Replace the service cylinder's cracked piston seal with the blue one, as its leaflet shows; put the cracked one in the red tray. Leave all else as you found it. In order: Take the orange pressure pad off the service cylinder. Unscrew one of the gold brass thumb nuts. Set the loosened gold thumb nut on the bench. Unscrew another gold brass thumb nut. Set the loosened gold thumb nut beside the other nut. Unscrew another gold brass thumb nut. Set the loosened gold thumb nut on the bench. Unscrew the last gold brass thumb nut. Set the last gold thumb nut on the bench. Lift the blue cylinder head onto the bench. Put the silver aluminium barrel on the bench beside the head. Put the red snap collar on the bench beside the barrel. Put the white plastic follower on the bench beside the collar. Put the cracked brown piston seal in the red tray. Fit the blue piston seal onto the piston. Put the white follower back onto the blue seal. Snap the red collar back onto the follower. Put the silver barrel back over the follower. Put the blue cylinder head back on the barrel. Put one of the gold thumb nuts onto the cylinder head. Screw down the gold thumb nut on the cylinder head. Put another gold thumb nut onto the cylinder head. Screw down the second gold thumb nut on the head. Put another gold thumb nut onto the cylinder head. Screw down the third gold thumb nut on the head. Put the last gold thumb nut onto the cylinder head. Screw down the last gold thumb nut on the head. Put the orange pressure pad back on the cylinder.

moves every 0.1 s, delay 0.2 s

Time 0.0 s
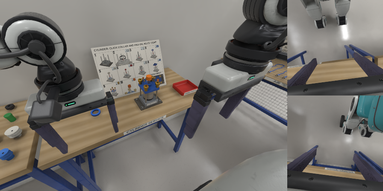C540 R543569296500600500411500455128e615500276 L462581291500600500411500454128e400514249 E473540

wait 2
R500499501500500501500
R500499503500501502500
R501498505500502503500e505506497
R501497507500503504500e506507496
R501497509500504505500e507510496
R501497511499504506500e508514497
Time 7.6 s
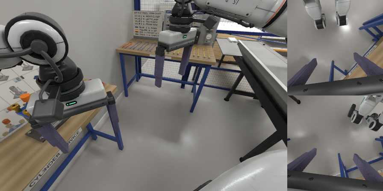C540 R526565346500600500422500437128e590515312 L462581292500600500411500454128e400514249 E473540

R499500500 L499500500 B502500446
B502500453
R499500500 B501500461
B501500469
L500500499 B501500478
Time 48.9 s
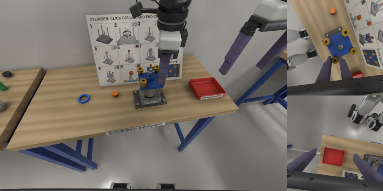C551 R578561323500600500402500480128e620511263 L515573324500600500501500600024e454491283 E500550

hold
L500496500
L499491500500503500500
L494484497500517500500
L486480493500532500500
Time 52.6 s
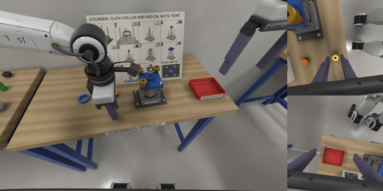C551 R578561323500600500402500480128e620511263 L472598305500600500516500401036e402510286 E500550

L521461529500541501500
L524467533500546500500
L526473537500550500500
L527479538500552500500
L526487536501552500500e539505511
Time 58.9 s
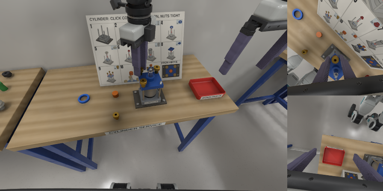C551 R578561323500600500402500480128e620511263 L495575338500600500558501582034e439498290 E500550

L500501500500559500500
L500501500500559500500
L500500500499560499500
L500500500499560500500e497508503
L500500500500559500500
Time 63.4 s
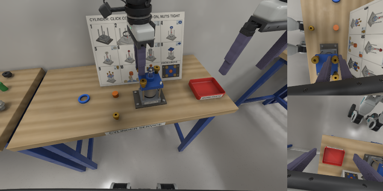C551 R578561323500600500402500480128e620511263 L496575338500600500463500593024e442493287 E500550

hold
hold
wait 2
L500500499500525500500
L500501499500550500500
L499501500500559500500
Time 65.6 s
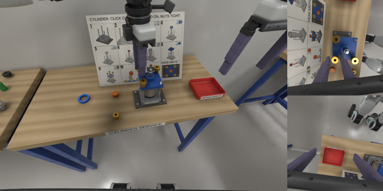C551 R578561323500600500402500480128e620511263 L495575337500600500528500404033e434508295 E500550

L500500500499559500500
L500501500500560500500e499504501
L500500500500560500500
L500500500500555500467
L500500500500534500500
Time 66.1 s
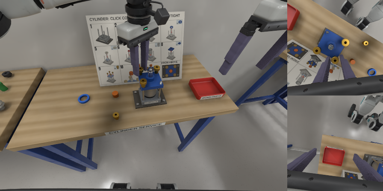C551 R578561323500600500402500480128e620511263 L495575337500600500425500433033e433512296 E500550

L500500500500512500500
L500500500500502500500
hold
hold
L500500500500496500500
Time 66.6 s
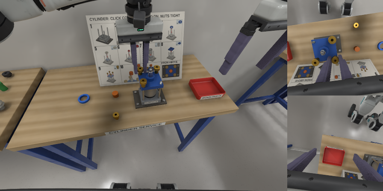C551 R578561323500600500402500480128e620511263 L495575338500600500402500481024e433514297 E500550

L500500500500475500500
L500500500500453500500
L500500500500442500500
L500500500500440500500e502492498
L500500500500441500500
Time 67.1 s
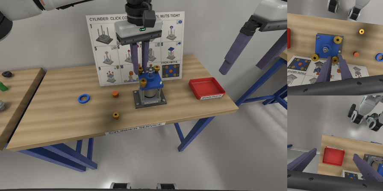C551 R578561323500600500402500480128e620511263 L495575338500600500415500447023e433513296 E500550

L500500500500441501500
L500500500500440501500
L500500500500440500500e502490496
L500500500500440500500
L500500500500441501500
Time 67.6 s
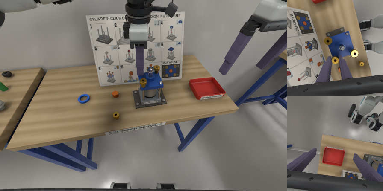C551 R578561323500600500402500480128e620511263 L496575338500600500511500401023e434509295 E500550

L500500500500441501500
L500500500500440500500
L500500499500440501500
L500500499500440501500e505487494
L500500499500441501500
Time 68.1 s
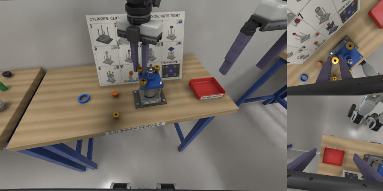C551 R578561323500600500402500480128e620510263 L495574338500600500594500467023e435504293 E500550

L500500499500441501500
L500500499500440501500
L500500499500440501500
L500500499500441501500
L500500499500441501500
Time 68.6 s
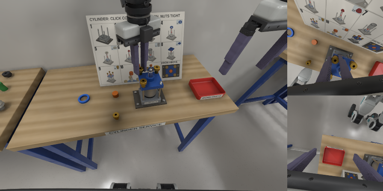C551 R578561323500600500402500480128e620511263 L495574338500600500571500571023e438499290 E500550

L500500500500440501500e511488492
L500500500500444501510
L500500500500466501500
L500500500500488500500
hold
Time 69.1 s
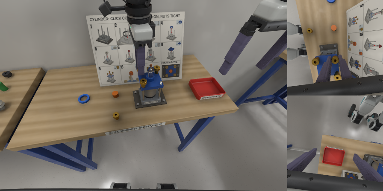C551 R578561323500600500402500480128e620511263 L495574338500600500469500595023e442493287 E500550

hold
hold
L500500500500525501500
L500500500499550501500
L500500500499559500500
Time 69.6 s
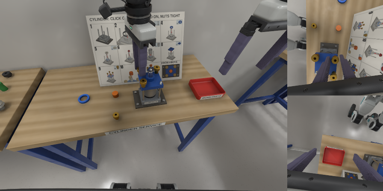C551 R578561323500600500402500480128e620511263 L495574338500600500463500593033e442492286 E500550

L500500501500560499500
L500500500500560499500
L500500500500559500500
L500500500500559500500e496508504
L500500500500560500500
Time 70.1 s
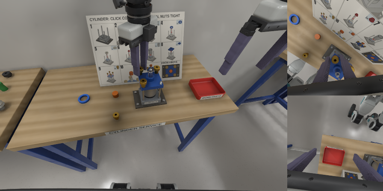C551 R578561323500600500402500480128e620511263 L495574338500600500567500574033e438498290 E500550

L499500500500560500500
L500500500499559500500
L500500500499559500500
L501500500500559499500
L500500500500560499500e497506503
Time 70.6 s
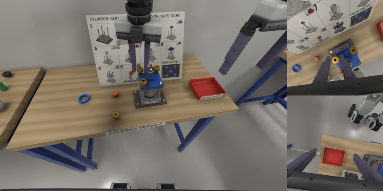C551 R578561323500600500402500480128e620511263 L495574337499600499596501472033e436503293 E500550

L500500500500560500500
L500501500500559500500
L500501500499559500500
L500500500499560500500
L500500500500560500500
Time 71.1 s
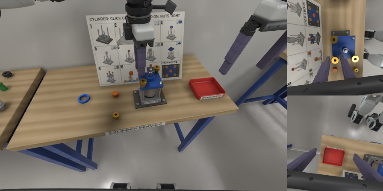C551 R578561323500600500402500480128e620511263 L495574338500600500517500401033e434508295 E500550

L500500500500559500500
L500500500499559500500e500504501
L500500500499560500500
L500500500500556500467
L500500500500535500500
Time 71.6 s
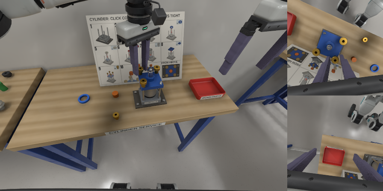C551 R578561323500600500402500480128e620511263 L495574338499600500419499442033e433512296 E500550

hold
hold
hold
L500500500500500500500
L500500500500496500500
L500500500500475500500
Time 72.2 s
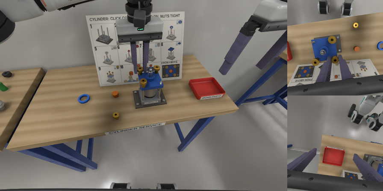C551 R578561323500600500402500480128e620511263 L495574338499600500402499481024e433514297 E500550

L500500500500453500500
L500500500500443500500
L500500500500441500500e501491497
L500500500501440500500
L500500500501440501500
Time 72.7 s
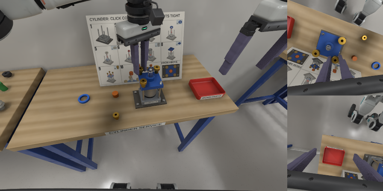C551 R578561323500600500402500480128e620511263 L495574338500600499429499430024e433512296 E500550

L500500500500440500500
L500500500500440500500
L500500500500441501500
L500500500500441501500e503489495
L500500500501440501500
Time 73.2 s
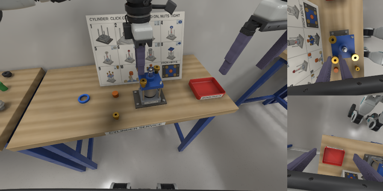C551 R578561323500600500402500480128e620511263 L495574338500600500522500402024e434508295 E500550

L500500500501440501500
L500500500500441501500
L500500500500441501500
L500500500501440501500
L500500500501440501500
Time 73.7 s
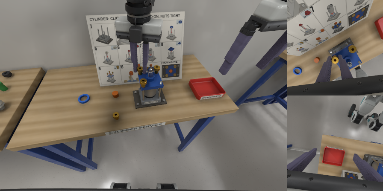C551 R578561323500600500402500480128e620511263 L495574338500600499599500488024e436503293 E500550

L500500500500440501500e508488494
L500500500500441501500
L500500500500441501500
L500500500500440501500
L500500500500440501500
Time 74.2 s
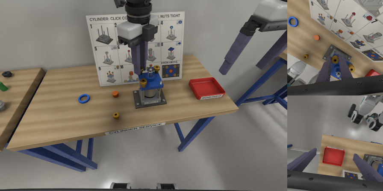C551 R578561323500600500402500480128e620511263 L495574338500600500554500584024e438498290 E500550

L500500500500445501510
L500500500500465501509
hold
hold
hold
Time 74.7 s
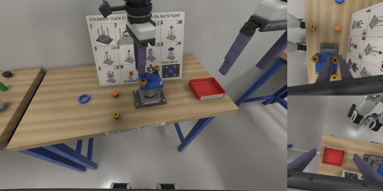C551 R578561323500600500402500480128e620511263 L495574338500600500461500592024e442493287 E500550

L500500500500500500500
hold
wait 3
L499500500500525500500
L499500500500550500500
L500501500499559500500e493509505
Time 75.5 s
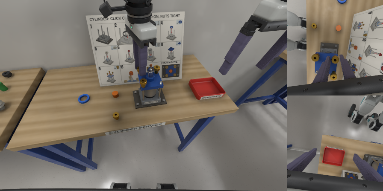C551 R578561323500600500402500480128e620511263 L496574338500600500459500591033e442493287 E500550

L500501500499559500500
L500500500500559500500
L500500500500560499500
L500500500500560499500
L500500500500559500500
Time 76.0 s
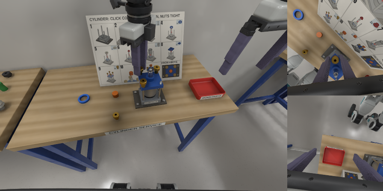C551 R578561323500600500402500480128e620511263 L495574338499600500558501582033e438498290 E500550

L500500500500559500500
L500500500500560500500e497507503
L500500500500560500500
L500500500500559500500
L500500500499559500500
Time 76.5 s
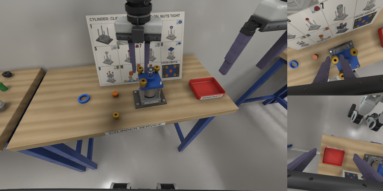C551 R578561323500600500402500480128e620511263 L495574338500600500599500483033e435503293 E500550

L500500500499560500500
L500500500500560499500
L500500500500559499500e496506502
L500501500500559500500
L500500500500560500500
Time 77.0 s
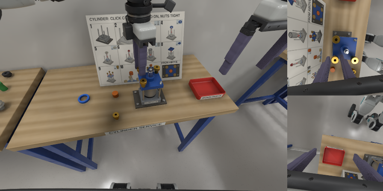C551 R578561323500600500402500480128e620511263 L495574338500600500527500404033e434509295 E500550

L500500500499560500500
L500500500500559500500
L501500500500559500500
L500500500500556500467e500503501
L500501500500535500500
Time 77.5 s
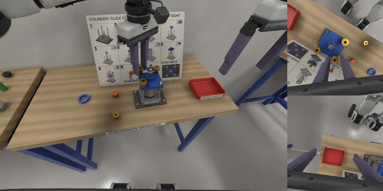C551 R578561323500600500402500480128e620511263 L495574338500600500426500433033e433513296 E500550

L500500500500512500500
hold
hold
hold
L500500500500496500500
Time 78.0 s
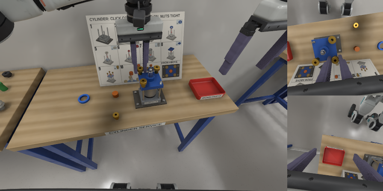C551 R578561323500600500402500480128e620511263 L495574338500600500402500481024e433514297 E500550

L500500500500475500500
L500500500500453500500
L500500500500443501500
L500500500500441501500
L500500500500440500500
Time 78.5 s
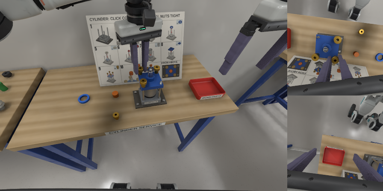C551 R578561323500600500402500480128e620511263 L495574338500600500415500447024e433513296 E500550

L499500500500440500500e501490497
L499500500500440500500
L500500500500440501500
L500500500500441501500
L500500500500441500500
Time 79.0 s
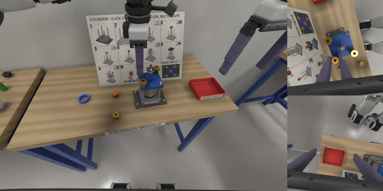C551 R578561323500600500402500480128e620511263 L495574338500600500511500401024e433509295 E500550

L500500500500440500500
L500500500500440501500e504488494
L500500500500441501500
L500500500500441501500
L500500500500440501500
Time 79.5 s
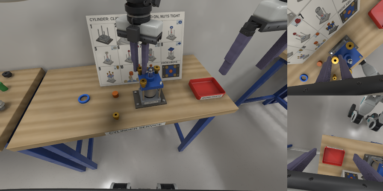C551 R578561323500600500402500480128e620511263 L496574338500600499594500467024e435504293 E500550

L500500500500440501500
L500499500500440501500
L500499500500441501500
L500498500500441501500e509487493
L500498500500440501500
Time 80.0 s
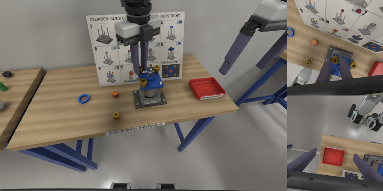C551 R578561323500600500402500480128e620511263 L495574338500600500571500570024e437499291 E500550

L500497500500440501500
L500497500500445501500
L500497500500465500500
hold
hold
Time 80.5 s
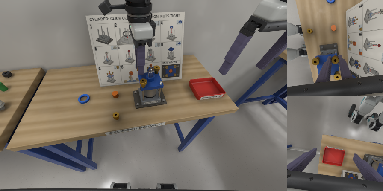C551 R578561323500600500402500480128e620511263 L495573338500600500470500595024e441493287 E500550

hold
L500495500
L499491499500503500500
L496488497500522500500
L492489495500542500500
